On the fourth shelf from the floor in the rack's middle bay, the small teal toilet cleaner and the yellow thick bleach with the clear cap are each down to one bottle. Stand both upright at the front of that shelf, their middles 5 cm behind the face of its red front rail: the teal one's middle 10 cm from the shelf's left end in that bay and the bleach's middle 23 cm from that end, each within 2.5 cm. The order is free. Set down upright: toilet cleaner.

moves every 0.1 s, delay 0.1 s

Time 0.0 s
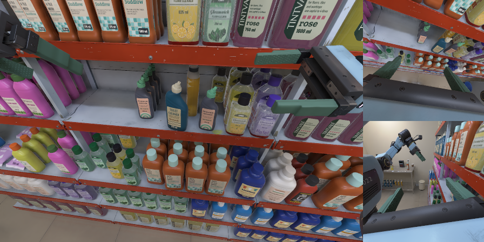C541 R533528308401508508507477597110e600586264 L439528317524573564597485481110e364506244

hold
L500509504501503499500
L499523511503508498500
L500536518505512496500
L503543521506514495500
L510547520508515495500
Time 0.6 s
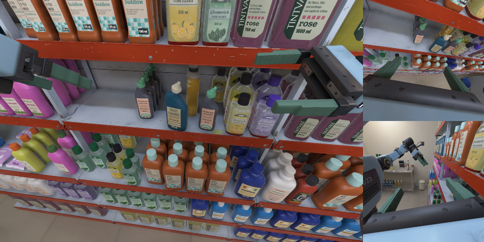C541 R533528308401508508507477597110e600586264 L439539323536568564593482467110e361521248

L516547518510514494500e506575505
L521545517510512495500e508553501
L526543516510509496500e509536504
L531540516510506498500e515539513
L534537517509503500500
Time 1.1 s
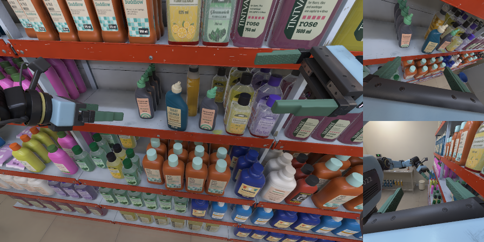C541 R533528308401508508507477597110e600586264 L450565333556553564581483444110e363555252

L536535518506502503500
L536536519503500505500
L536536520502499507500
L535536521500498508500
L531532520499497508500
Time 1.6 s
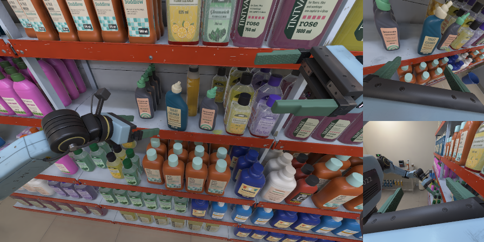C541 R533528308401508509507477597110e600586264 L470585343553552567581494441110e381582265

L526527516498497507500
L517518510499498504500
hold
L500501500500499500500
hold
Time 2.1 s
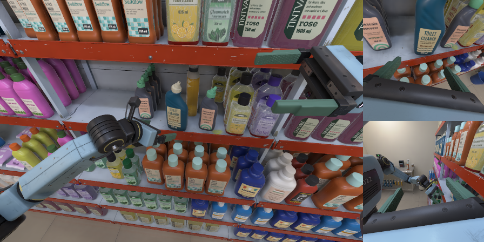C541 R533528308401508508507477597110e600586264 L480595349546557568583500444110e397591273

hold
L505500507
L511499517
L518498526
L523498531
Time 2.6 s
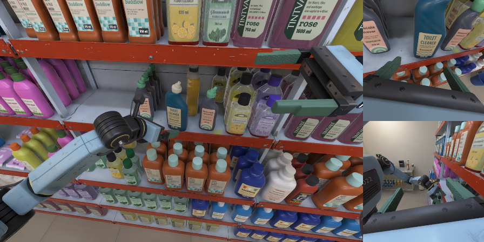C541 R533528308401508508507477597110e600586264 L484594354546557568583500444110e400591276

L523498532
L521499531
L518499527
L515500522
L509500515
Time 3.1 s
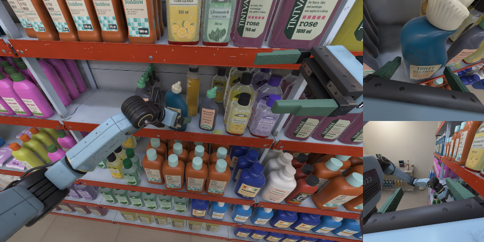C541 R533528308401508509507477597110e600586264 L495594370546557568583500444110e415590287

L503499506
hold
L500500500500500500460
L500501500500500500460
L500500500500500500460
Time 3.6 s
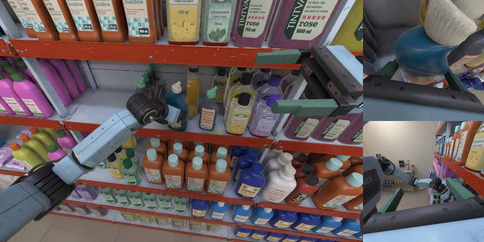C541 R533528308401508508507477597110e600586264 L497594373546557568583500444100e418589290

L500500500500500500460
L500500500500500500490
L500497500500500500490
L500492500500500500490
L500487500
L499484499
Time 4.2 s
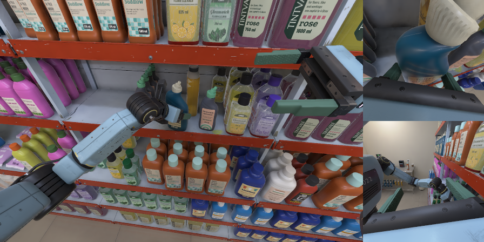C541 R533528308401508508507477597110e600586264 L497593372546558568583500444085e418588290

L499486499
hold
hold
L499499498
L493499489
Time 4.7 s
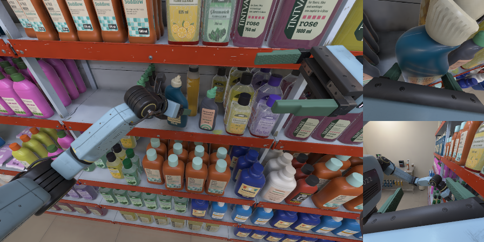C541 R533528308401508508507477597110e600586264 L497588372546557568583500444085e418587291

L483499480
L469499476500499500500
L457499478500497500500
L449500490500496500500
L446500503500496500500
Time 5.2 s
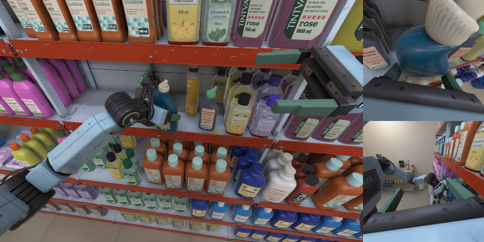C541 R533528308401508508506477597110e600586264 L484588363544557569584500446085e406588284

L445499511500495500500
L445500512500495500500e467483484
L446500511500495500500e469482484
L445499511500494501500e473483485
L446499512500494501500e476483485
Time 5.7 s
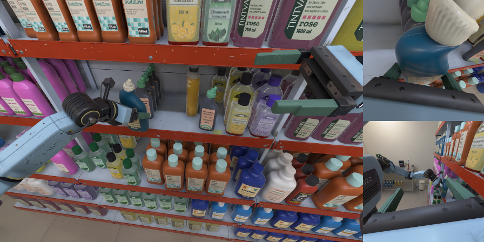C541 R533528308401508508507477597110e600586264 L454589367539557572588500453085e387581274

L446499513500495500500
L446500512500495500500
L445500511501495500500
L446499511501495500500
L446499512500494501500
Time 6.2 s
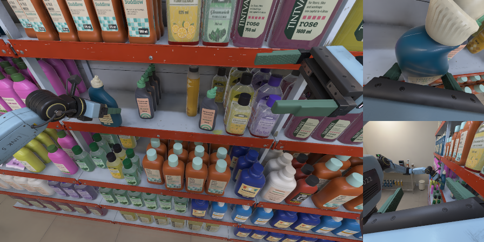C541 R533528308401508508507477597110e600586264 L424589374531557576593500462085e375572266

L447500512500494501500
L448499512500495500500
L455500516500496500500
L465501520500496500500
L482507518
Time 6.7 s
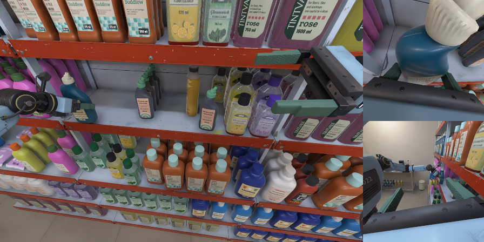C541 R533528308401508508507477597110e600586264 L396590382524557578596500471085e372566265

L496511513
L502510507
L501506502501500500525
hold
hold
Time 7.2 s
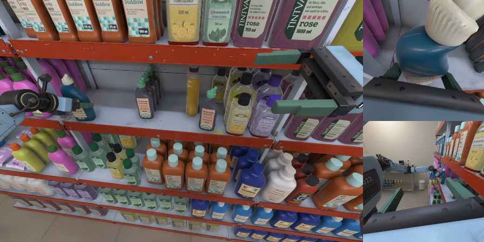C541 R533528308401508508507477597110e600586264 L391594388522557579596500473092e376569270

hold
hold
hold
hold
L497500489
L493499476
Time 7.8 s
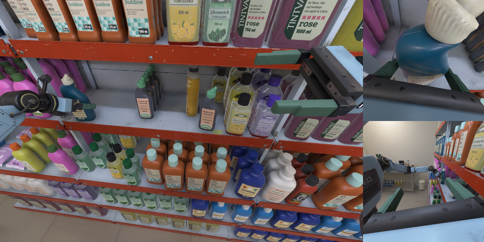C541 R533528308401508508507477597110e600586264 L391594388522557579596500473110e376569270

L490498465
L491497458
L503497460500502500500
L520497468501504499500
L538499481501506499500
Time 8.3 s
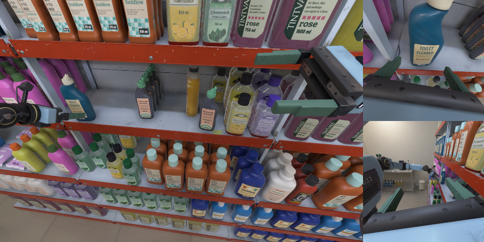C541 R533528308401508508506477597110e600586264 L388593370523557579596501472110e364557253

L550500493501507499496
L554499499502506499500
L554499499502506499497
L553500498502507499500
L553500498502507499500
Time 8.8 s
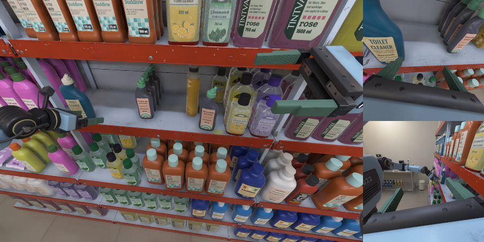C541 R533528308401508508506477597110e600586264 L414593364532554578592500462103e366563253

L554499498502507499500
L554499498502506499497
L553499498502506498500
L553499498502507498500
L553500498502507499500
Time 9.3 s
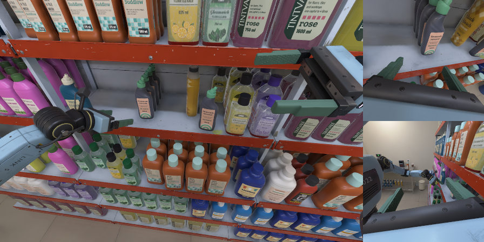C541 R533528308401508508507477597110e600586264 L443592363543550575587500451100e378579262

L553500499502506499496
L552499500502506498500
L552499503502507498500
L548500511502508499500e530506526
L544500519501508500500
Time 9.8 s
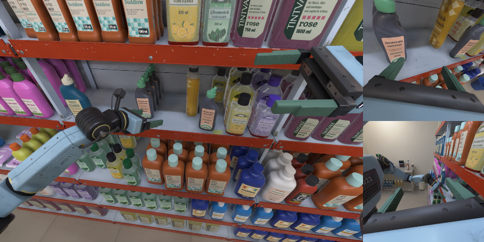C541 R533528308401508508507477597110e600586264 L473592363553546571580500440096e395590272

L538500527500508500500
L531500530500507499500
L522500526500506499500
L514500518500504500500
L506500510
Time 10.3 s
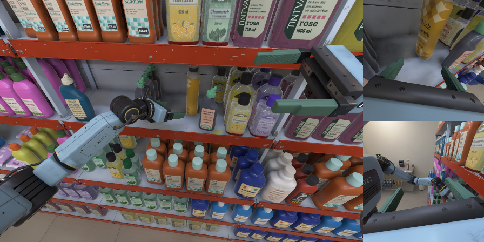C541 R533528308401508509507477597110e600586264 L492592376563545563571500429096e410587287

hold
hold
L499499500
L501500502
L508501508
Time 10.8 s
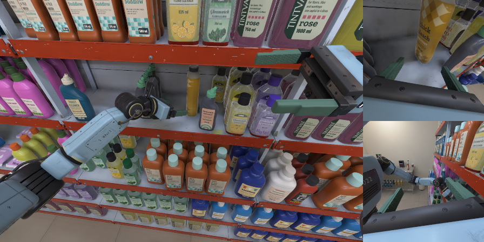C541 R533528308401508508507477597110e600586264 L494592379564546562570500428096e412586290

L517501516500500500497
L525501522
L528502526
L527501526
L524500524
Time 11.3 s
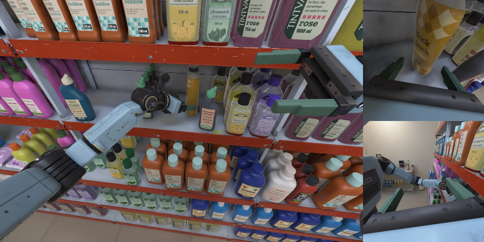C541 R533528308401508508507477597110e600586264 L505592390564546562570500428096e424583296

L520500520
L516500515
L509500508
hold
L499500500
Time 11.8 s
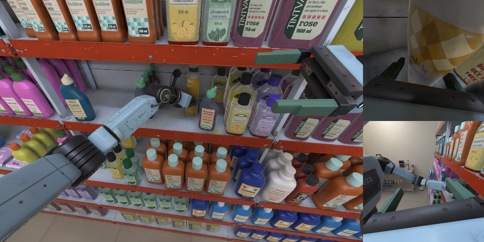C541 R533528308401508508507477597110e600586264 L514592398564546562570500428093e437577302

L499500500500500500460
L500500500500500500460
L500500500500500500460
L500500500500500500460
L500499500500500500490
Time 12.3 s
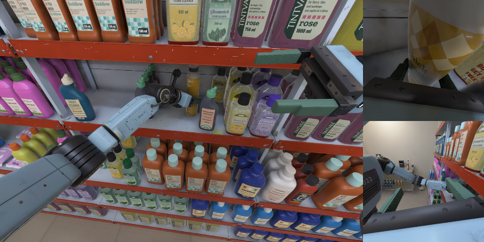C541 R533528308401508508507477597110e600586264 L514592398564546562570500428068e437577302

L499492500500500500490
L499484500500500500490
L500484500
L500491499
hold
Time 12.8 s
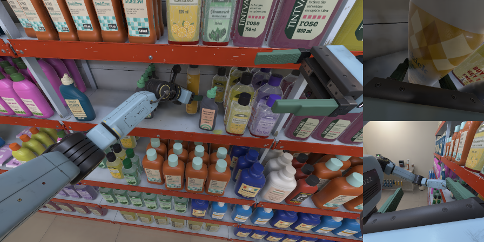C541 R533528308401508508507477597110e600586264 L514589398564546562570500428068e436575303

hold
hold
hold
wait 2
L490498490501499499500
L480498480500498500500
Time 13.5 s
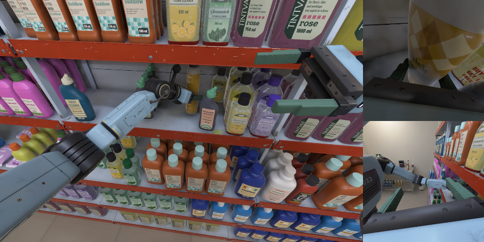C541 R533528308401508508507477597110e600586264 L513588397564546562570500428068e436575303

L469499471500497500500
L463498465500496499500
L460500462500496500500
L460499462500496500500
L459499463500495500500
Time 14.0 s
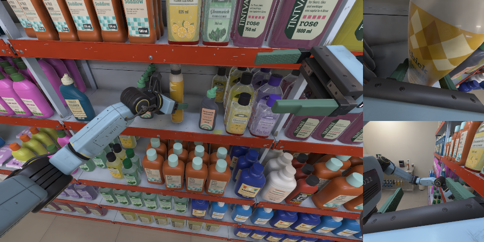C541 R533528308401508508506477597110e600586264 L495588380559545567575500433068e416585292

L456499467500494500500
L451499478500491500500
L446499491500488500500
L443500503500486500500
L443500512500485500500
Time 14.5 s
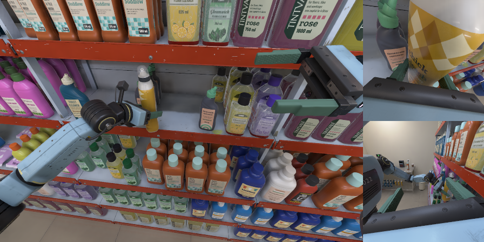C541 R533528308401508508506477597110e600586264 L468588369547545576585500447068e396588276

L442499515500484500500
L442499515500483500500
L442499515500484500500
L445499515500484500500e490494494
L451500519500486500500
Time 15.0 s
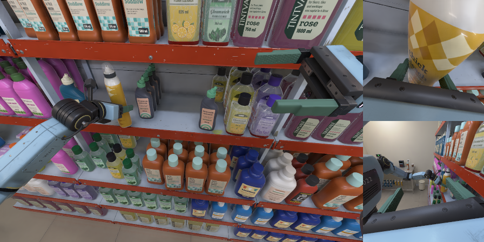C541 R533528308401508508507477597110e600586264 L437588377523545586597499474068e388586268

L461502522500489501500
L479505519501493501500
L495510513
L502509506
L501506502500500500526
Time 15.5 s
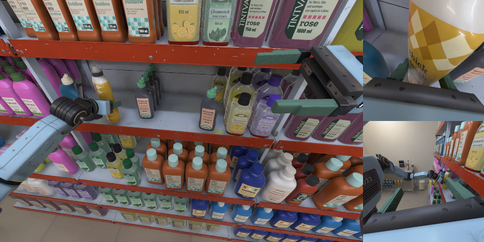C541 R533528308401508508507477597110e600586264 L423592386511545588599500488068e389586270

hold
L501502499
hold
hold
hold
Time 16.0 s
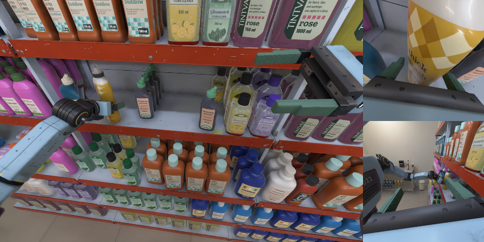C541 R533528308401508508507477597110e600586264 L423593386511545589599500488094e389586271

hold
L499500488
L497498475
L495496464
L494496458
L495496455
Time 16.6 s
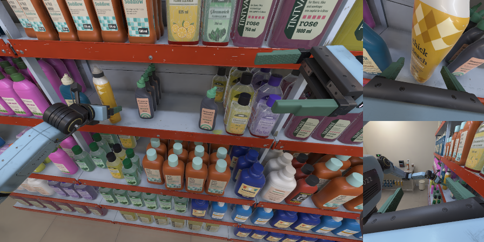C541 R533528308401508508506477597110e600586264 L422592377511545589599500488094e385586263

L495496456e478489463
L496497462e482489468
L497497472
L498499485
hold
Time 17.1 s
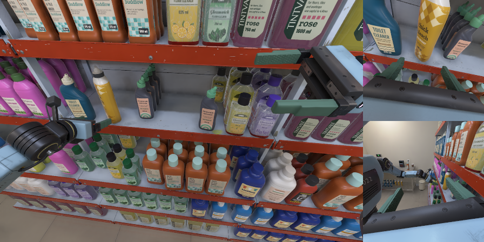C541 R533528308401508508506477597110e600586264 L420590355511545589599500488094e375582245

hold
hold
hold
hold
L500500500
